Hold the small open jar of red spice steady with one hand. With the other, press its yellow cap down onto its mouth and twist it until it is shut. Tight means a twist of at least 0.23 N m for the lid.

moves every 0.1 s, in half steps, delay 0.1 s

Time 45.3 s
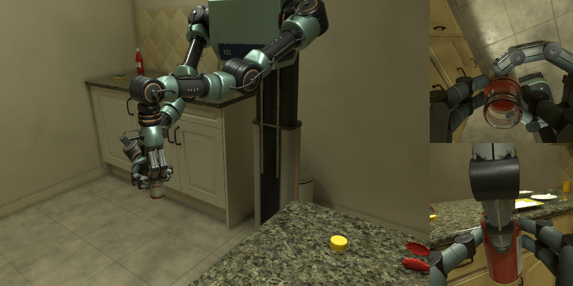C521 R453611477542500409409500458036t500474645i512527646m488527646e464574592 L454608476500600500458499591034t500529645i512478647m488478647e518551525

R502496504t500531486i500476492m500476492
Rm500476492
Rt500530487 L504496502
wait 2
Lt500492498i500506498m500506498
Lt500499500i500501500m500501500
Lt500501500i500498500m500498500
Lt500502500i500497500m500497500
Lt500503500i500496500m500496500
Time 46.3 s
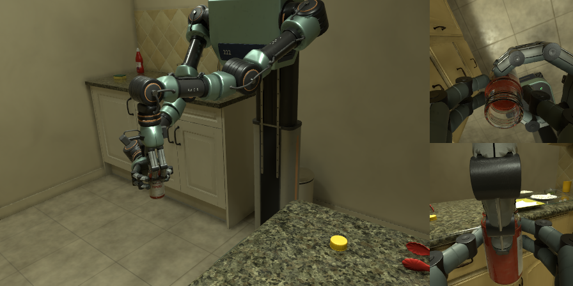C521 R453612477541500409409500459035t500474645i512526646m488527646e464574592 L454608476500600500458499591037t500531646i512477647m488477647e518551525

Lt500507500i500489500m500489500
Lt500509500i500489500m500489500
Lt500507500
Lt500501500
Lt500497500
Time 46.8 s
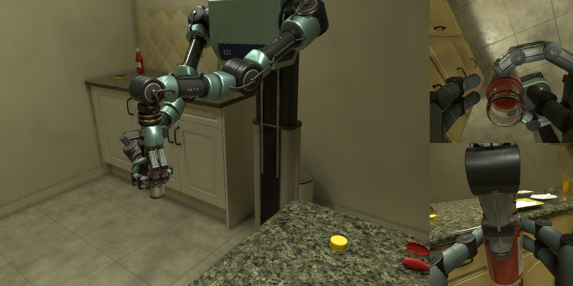C521 R453612477541500409409500459035t500475644i512526646m488527646e464574592 L454608476500600500458500591058t500540646i512466647m488465647e518551525

L502492504t500501500i500494500m500494500
L502478504m500495500
L502454502
L502426502
L516412488504492502500t500501500
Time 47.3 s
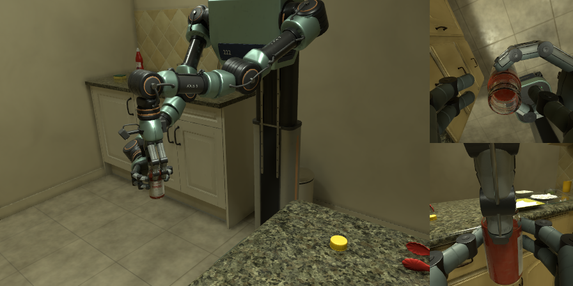C521 R453612477542500409409500458035t500475644i512526646m488527646e464574592 L454600476500600500458500591064t500541646i512460647m488460647e517550525

L542412468508478504500
L571438443512466508500
L593478427512458512500
L607512421512454514500
L611524423512452514500
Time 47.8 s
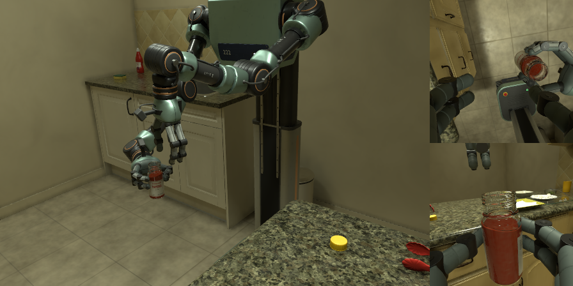C521 R453612477542500409409500458035t500475644i512526646m488527646e464574592 L471589462491599508434488574064t500541646i512460647m488460647e528553514

L613524433510454512500
L617524441508456508500
L622522451508458504500
L624522457506458500500
L624522463504460496500
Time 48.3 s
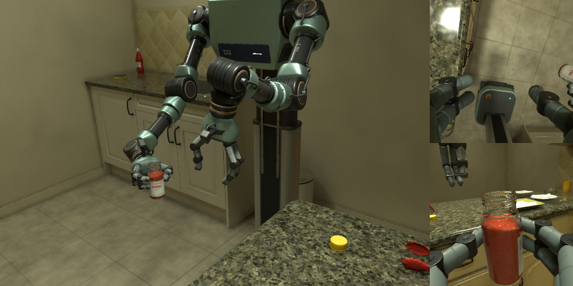C521 R454612477542500409409500458035t500475644i512526646m488527646e464574592 L501595446481598509412479543064t500541646i512460647m488460647e553563505

L628524469502462492500
L628522475502464490500
L626520481502464488500
L626520483500464484500
L628522483500464482500
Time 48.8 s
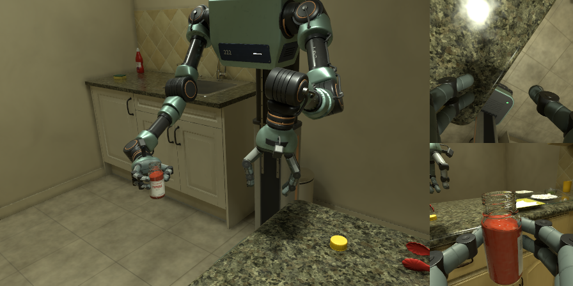C521 R454612477542500409409500458035t500475644i512526646m488527646e464574592 L534601439488599505401487511064t500541646i512460647m488460647e578566502

L624526483498468482500
L624532479496470484500
L610542477496474486500
L586552479496482492500
L556552487496490496500
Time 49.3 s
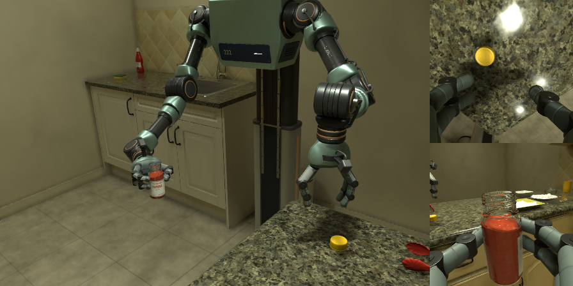C521 R454611477542500409409500458035t500475644i512526646m488527646e464574591 L562611433499600501401499487064t500541646i512460647m488460647e596565504

L528540496
L508524502
L502510504
L500500504
hold
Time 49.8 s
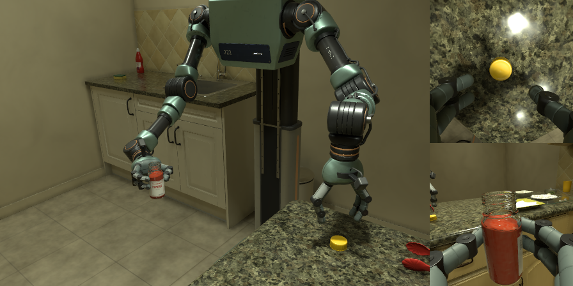C521 R454612477542500409409500458035t500475644i512526646m488527646e464574591 L566618432500600500401500485064t500541646i512460647m488460647e598565505

hold
hold
hold
L496496504
L496496506
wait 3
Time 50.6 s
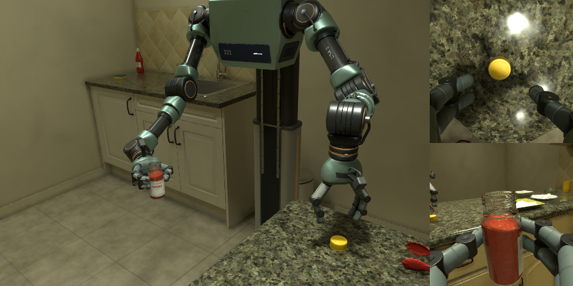C521 R454612477542500409409500458035t500475644i512526646m488527646e464574591 L566618432500600500401500485064t500541646i512460647m488460647e598566505

L502508500t500498500i500502500m500502500
L504522498t500494499i500504499m500504499
L506538496t500495500i500505500m500505500
L506546494t500495500i500505500m500505500
L506546496t500496500i500505500m500505500
L502540498i500502500m500502500
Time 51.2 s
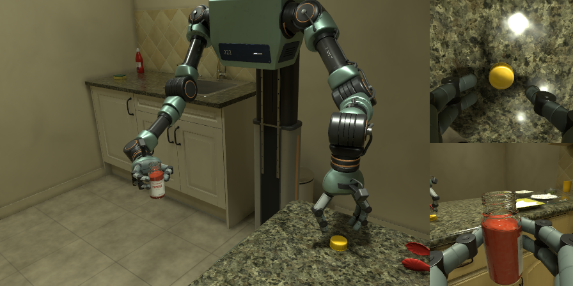C521 R454612477541500409409500459035t500475644i512526646m488527646e464574591 L567628430500600500401500485053t500535645i512465647m488465647e594567505

L502532502t500497500i500503500m500503500
L500524504
L500512504t500494499i500505499m500505499
Lt500498500i500501500m500501500
L500496502t500500501i500501500
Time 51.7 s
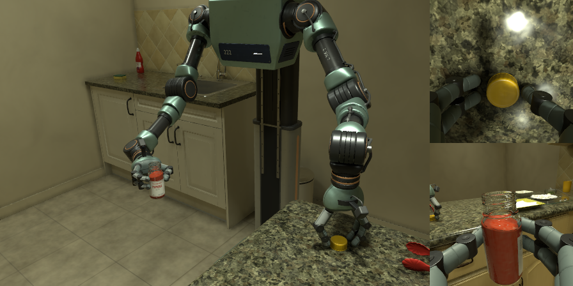C521 R454612477542500409409500458035t500475644i512526646m488527646e464574591 L567633430500600500401500485045t500531646i512469646m488469646e592568506

Lt500497501i500503501m500503501
Lt500496500i500504500m500505500
Lt500494500i500505500
Lt500494500i500505500m500505500
Lt500495500i500505500m500505500
Lt500499500i500505500m500501500
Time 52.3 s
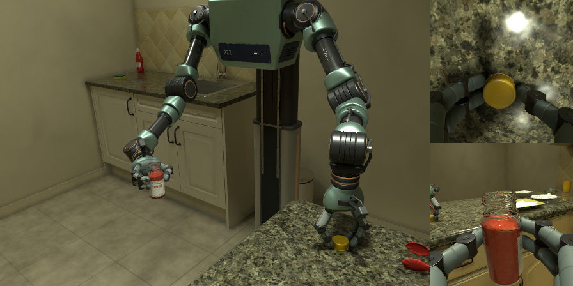C521 R454612477542500409409500458035t500475644i512526646m488527646e464574591 L567633430500600500401500485034t500525646i512475647m488474647e592568506

Lt500497499i500501500m500501500
Lt500494498i500502499m500504499
Lt500490497i500504498m500506498
Li500505498
Li500506499m500507499
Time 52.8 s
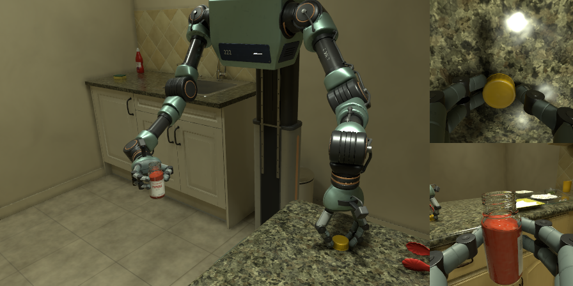C521 R454612477542500409409500458035t500475644i512526646m488527646e464574591 L567633430500600500401500485032t500524645i512475646m488474647e592568506

Lm500507499
Li500506499
Lm500507498
hold
L500494504t500491498m500508498
L500484504
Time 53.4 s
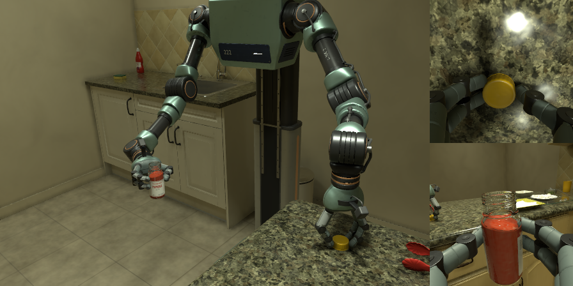C521 R454612477542500409409500458035t500475644i512526646m488527646e464574591 L567633430500600500401500485032t500524645i512475647m488474647e592568506

L500470504
L496444504
L488422508
L464406516
L436406525
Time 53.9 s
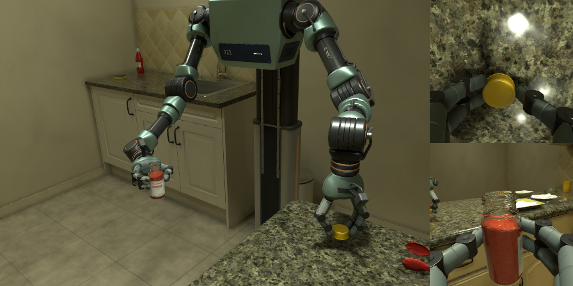C521 R454612477542500409409500458035t500475644i512526646m488527646e464574592 L565621431500600500401500485032t500524646i512475647m488475647e595566505

L410422533500502502500
L392438537
L382456537498500504500
L378466535496500506500
L378472535496500508500
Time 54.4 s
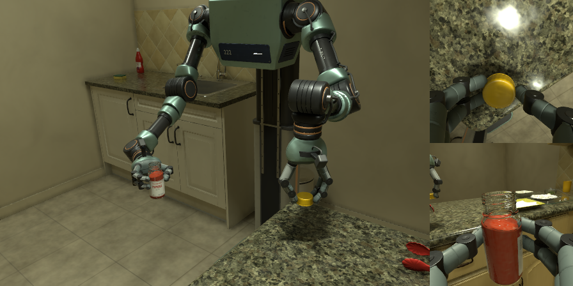C521 R453612477541500409409500459035t500475644i512526646m488527646e464574591 L537605439497600498401497486031t500523646i512475647m488475647e578569505

L380474533494500508500
L380474533494498508500
L378474533494498506500
L378472537
L378472543
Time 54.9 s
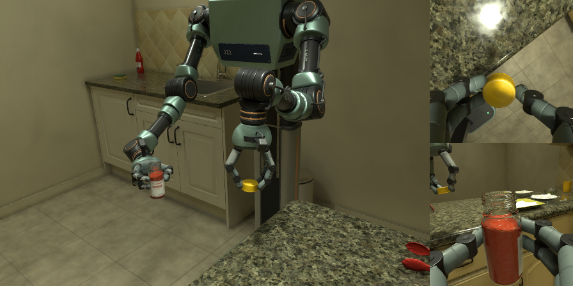C521 R454611477541500409409500459035t500475644i512526646m488527646e464574592 L509599446492600494401491485031t500523646i512475647m488475647e554569510

L382472549
L386474555502500498500
L389474561502500496500
L397474565504500494500
L413478563504500492500
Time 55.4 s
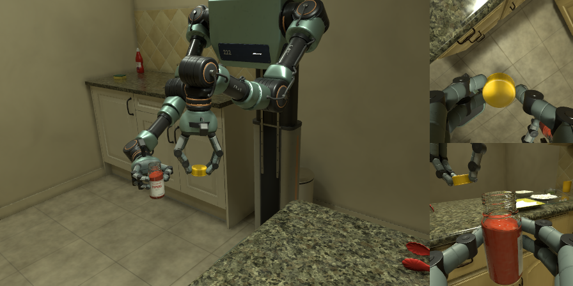C521 R453612477541500409409500459035t500475644i512526646m488527646e464574592 L477593460495600496401494485031t500523646i512475647m488475647e531561518

L429482557506500492500
L440486553506500494500
L444488549504500496500
L446498542
L444504535
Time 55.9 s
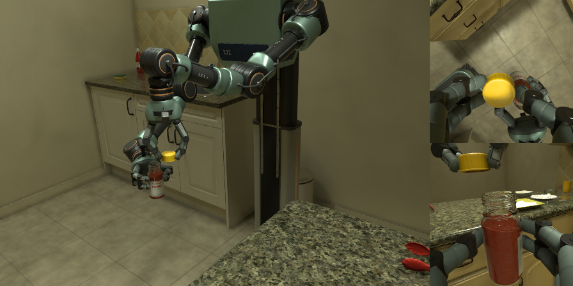C521 R453612477541500409409500459035t500475644i512526646m488527646e464574592 L462590472500600500401500485031t500523646i512475647m488475647e519551523

L458512526
L472514518
L492510508500500502500
L500502504
hold
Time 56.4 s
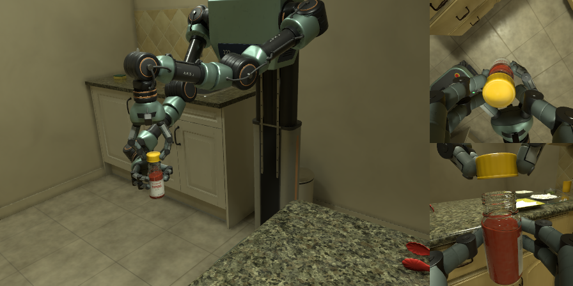C521 R453612477541500409409500459035t500475644i512526646m488527646e464574592 L453593476500600500401500485031t500523646i512475647m488475647e516547525

hold
hold
hold
L504498502
L506498500
hold
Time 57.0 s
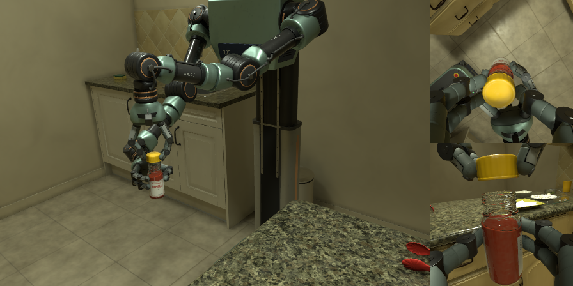C521 R453612477542500409409500458035t500475644i512526646m488527646e464574592 L454593476500600500401500485031t500523646i512475647m488475647e516548525

L504498502
Rt500529488i500476492m500475492
hold
L502498504
L500502508
L500506510
L502510508
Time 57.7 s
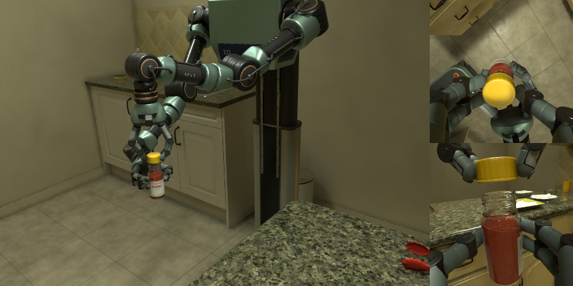C521 R453612477542500409409500458035t500474645i512526646m488527646e464574592 L454594477500600500401500485031t500523646i512475647m488475647e516548525

L502510504
L502510502
L502510502
L502510502
L502508504
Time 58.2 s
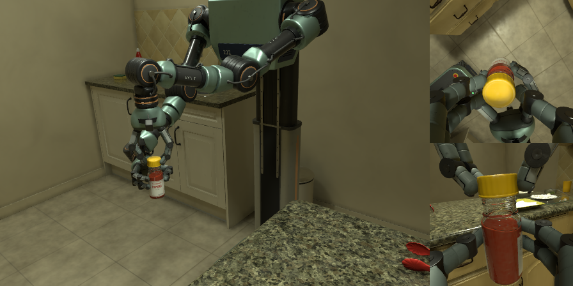C521 R453612477542500409409500458035t500474645i512526646m488527646e464574592 L453597477500600500401500485031t500523646i512475647m488475647e516549525

hold
hold
L504498502
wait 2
L502500504t500489496i500509497m500509497
L502502504t500479491i500517494m500517494
L502506504t500470485i500524491m500524491
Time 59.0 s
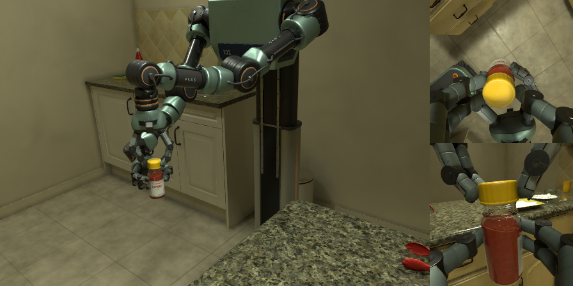C521 R453612477542500409409500458035t500474645i512526646m488527646e464574592 L453598477500600500401500485030t500523646i512476646m488475646e516549526

L502508502t500470485i500524491m500524491
L504508502i500525491m500525491
L504508502500508500500
L504506504500544500500
L504504504500584500500
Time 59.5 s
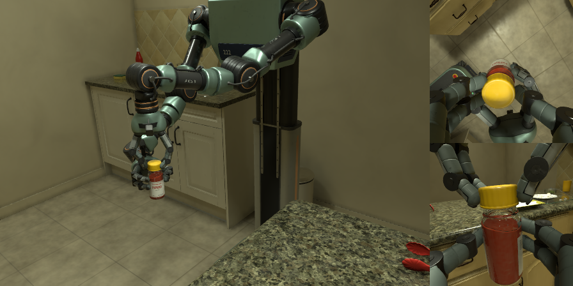C521 R453612477541500409409500459035t500475645i512526646m488527646e464574592 L453600477500600500401500489029t500521645i512476646m488476646e516549525

L504504504500606498500
L504504504500610498500
L504504504500610500500
L506504504500614500500
L506504504498614500500
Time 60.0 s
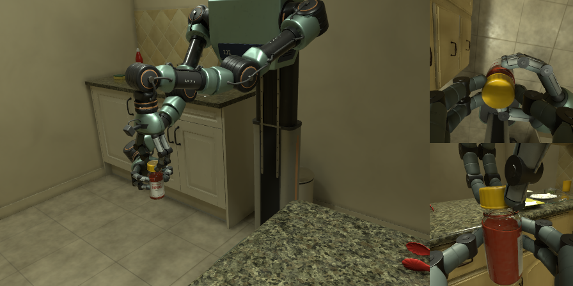C521 R453612477541500409409500459035t500475645i512527646m488527646e464574592 L453600477500600500430500572029t500521645i512476646m488476646e516549526

L506504504498614500500
L506504504500612500500
L506504502500612498500
L504504502500614498500
L504502502500608498500
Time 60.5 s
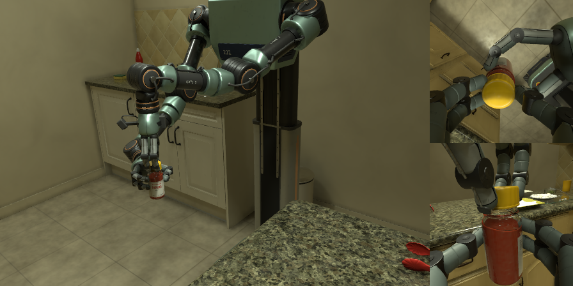C521 R453612477541500409409501459035t500475645i512527646m488527646e464574591 L454600477500600500521500598029t500522645i512476646m488476646e517550526

L504500502500584500500
L504500502500566500500
L504500502500572500500
L504500502500592498500
L504500500500606498500
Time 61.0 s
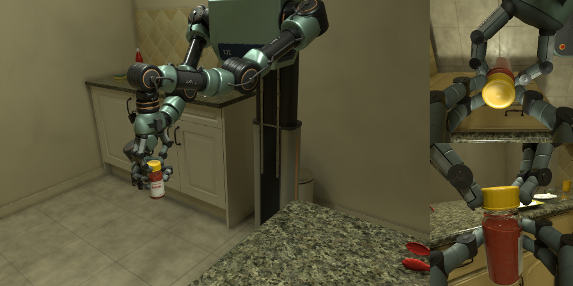C521 R453612477541500409409501459035t500475644i512527646m488527646e464574592 L454600477500600500580500560029t500522645i512476646m488476646e517550526

L502500500500612498500
L502500500500610500500
L502500502500610500500
L504500502498610498500
L502500502498610498500
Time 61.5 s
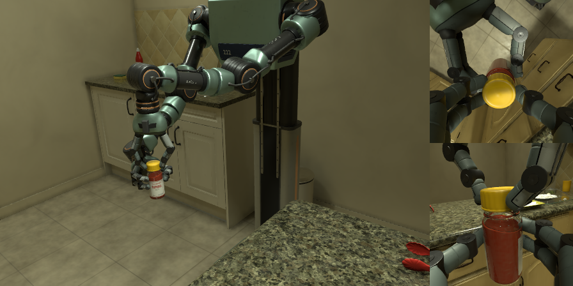C521 R453612477541500409409501459035t500475644i512527646m488527646e464574591 L454600477500600500595501469029t500522645i512476646m488476646e517550526

L502500502500610498500
L502500500500612498500
Ri500475491m500474490 L502500500500612500500
L502500502498606500500
L502500502498586500500
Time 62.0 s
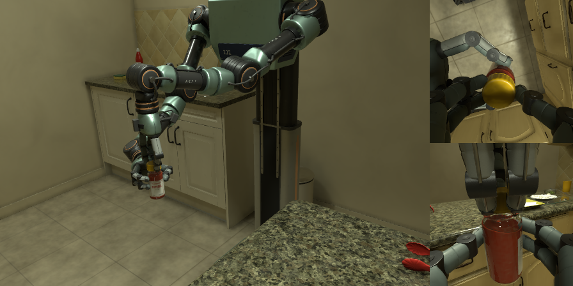C521 R453612477541500409409500459035t500474645i512526645m488526646e464574592 L454600476500600500521500402029t500522645i512476646m488476646e517550525

L502498504498560500500
Ri500478493m500477492 L502498502500532500500
L502498502500514500500
Rt500532486
hold
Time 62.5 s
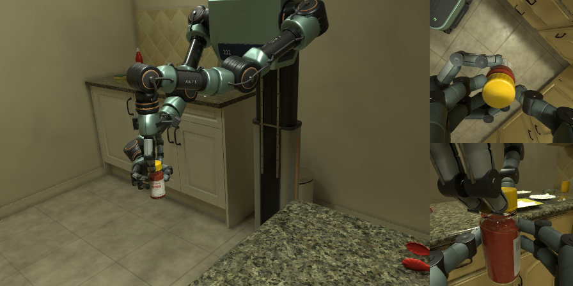C521 R453612477540500408408500460035t500473646i512525645m488525645e465574592 L454600476500600500495500400029t500522645i512476646m488476646e517549525

L502498504498506500500
L500498504498520500500
L500498504500532500500
L502498502500526500500
L502498502t500471487i500526490
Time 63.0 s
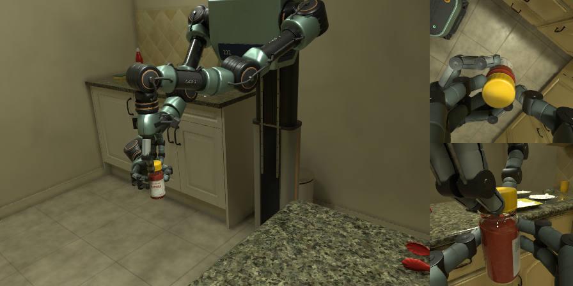C521 R453612477540500408408500460035t500472646i512524644m488525645e465574592 L454600477500600500482500402029t500522645i512476646m488476646e517549525

hold
Rt500533485i500480495m500479494
Rt500526490i500485496m500484496
Rt500507498i500494499m500494499
Rt500497501i500500499m500500499
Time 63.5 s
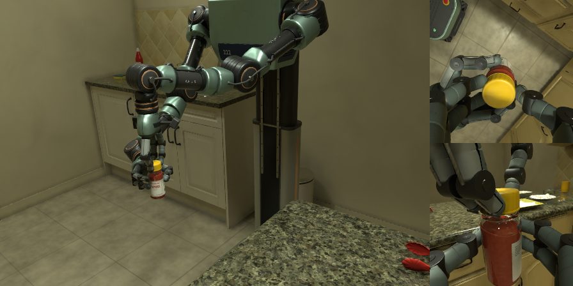C521 R453611477541500409409500459034t500474645i512525645m488525645e465574592 L453600477500600500481500402029t500522645i512476646m488476646e516549525

Rt500495501i500501500m500502500
Rt500495500i500503500m500503500
Rt500495500i500503500m500503500
Rt500492500i500509501m500509501
Rt500494500i500510501m500510501
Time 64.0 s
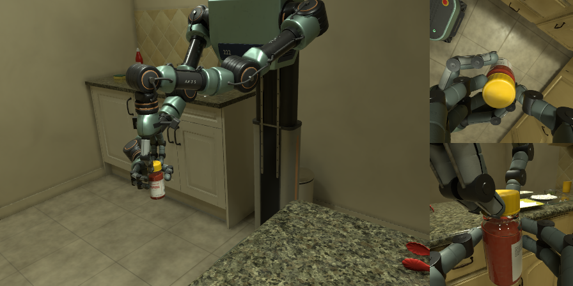C521 R453611477542500409409500458046t500467646i512530645m488530645e464574592 L453600477500600500480500402029t500522645i512476646m488476646e517549525

Ri500507501m500507501
Ri500502501m500502501
R502498506t500498499i500501500
R498496516
R490496530t500497500i500503500m500503500
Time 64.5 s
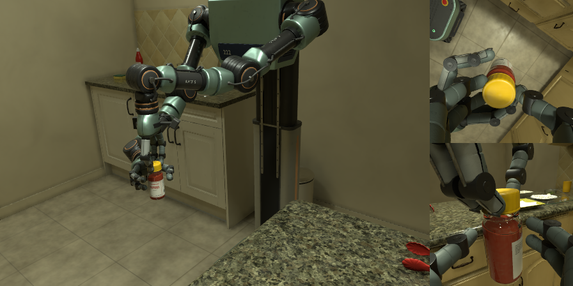C521 R453612478542500409409500458058t500462645i512537646m488536647e465575593 L453600476500600500480500402029t500522645i512476646m488476646e517549525

R478496554m500503500
R469496574t500496500i500504500m500505500 L504496504
R467496584t500496500i500504500m500504500 L512496498500498500500
R469496580t500496500i500504500m500504500 L524496490500494500500
R475498564 L544498474500488500500
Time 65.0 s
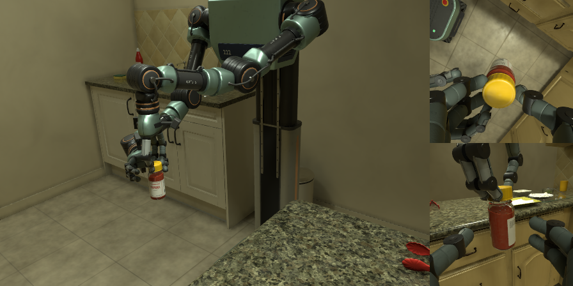C521 R445611495541500409409500459067t500457646i512541646m488541647e467585608 L455600476500600500481500402029t500522645i512476646m488476646e518550525

R484498540 L562498461500482500500
R494498518 L582498447500474500500
L591496439500468500500
L597498437500462500500
L599498439500458500500
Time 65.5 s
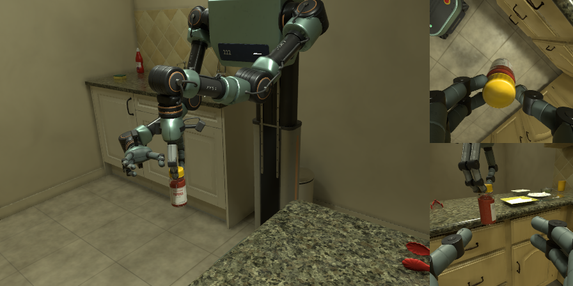C521 R443612500541500409409500459070t500456646i512543647m488543647e467587612 L475600462500600500505500400029t500522645i512476646m488476646e529559518

L599496439500456500500
L599496437500456500500
L595496437500458500500
L597498437500456500500
L595498439500458500500
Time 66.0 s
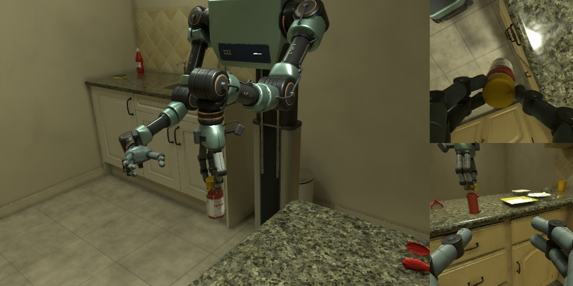C521 R443611500542500409409500458070t500456646i512543647m488543647e467587612 L500600446500600500543500410029t500522645i512476646m488476646e545562508

L595500441500460500500
L588502445500466500500
L576508453498472500500
L556522465498478500500
L542538476500482500500
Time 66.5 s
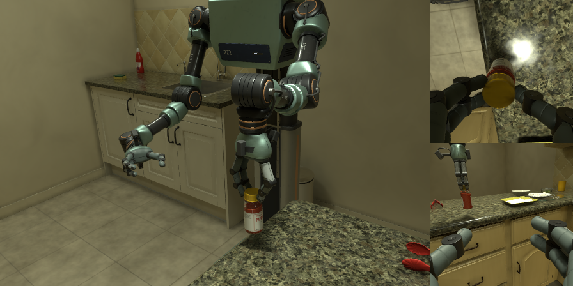C521 R443611500542500409409500458070t500456646i512543647m488543647e467587612 L520603432500600500567500426029t500522645i512476646m488476646e558560501

L522542488
L508536498
L500528504498500498500
L500520504
L500508504
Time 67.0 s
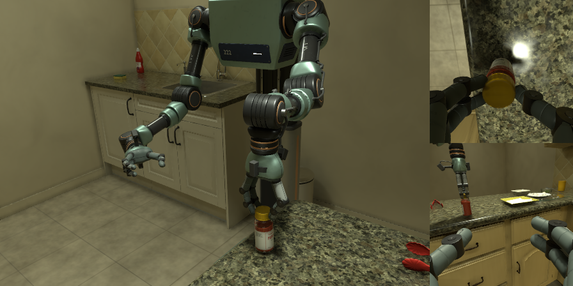C521 R443611500541500409409500459070t500456646i512543647m488543647e467587612 L523612430501600500570500429029t500522645i512476646m488476646e559560501

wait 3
L500500504
hold
R500496504
R500494506
hold
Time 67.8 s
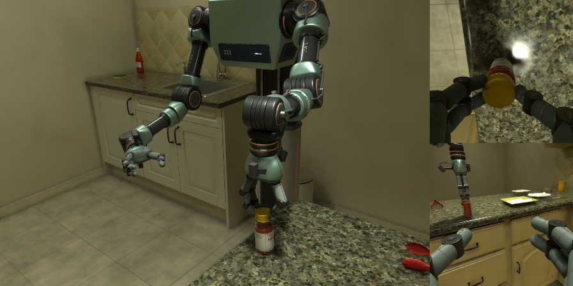C521 R443611500541500409409500459070t500456646i512543647m488543647e467587613 L523613430501600500570499429029t500522645i512476646m488476646e559561501

hold
hold
Lt500485495i500513496m500513496
Lt500500501i500501500m500501500
Lt500501500i500499500m500499500
Lt500502499i500497500m500497500
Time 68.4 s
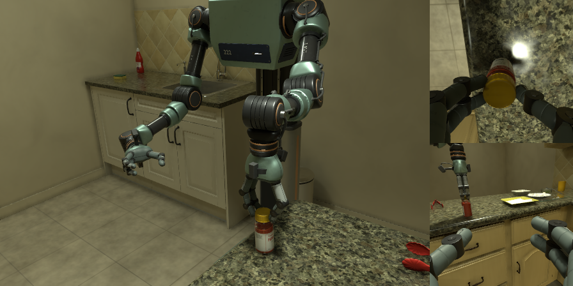C521 R443611500541500409409500459070t500456646i512543647m488543647e467587613 L523612430501600500570499429032t500525646i512476646m488475646e559560501

Lt500502499i500496500m500496500
Lt500508500i500492500m500492500
L500498504500500502500t500509500
Lt500507500i500496500m500496500
L502496502t500503500
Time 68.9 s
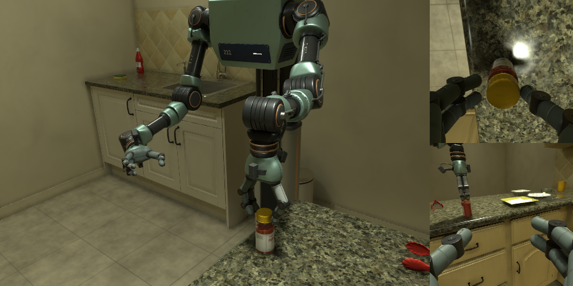C521 R443611500541500409409500459070t500456646i512543647m488543647e467587613 L523613430500600500570500429049t500534645i512468646m488468646e559561501

hold
L502490502t500503500i500497500m500497500
L502480504
L500460502t500508500i500491500m500491500
L498436502t500511500i500489500m500489500
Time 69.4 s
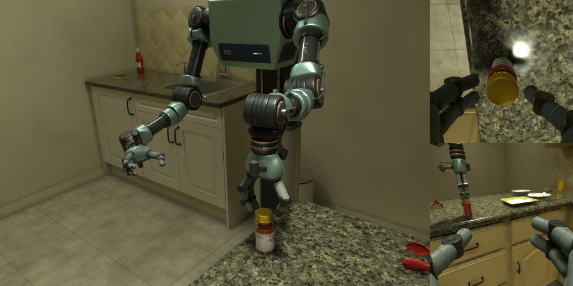C521 R443611500542500409409500458070t500456646i512543647m488543647e467587613 L523609430500600500570500429055t500537645i512465646m488465646e559560500

L494418496t500507500i500492500m500492500
L488416488t500506500i500493500m500494500
L484426484
L486448490
L492472496i500499500
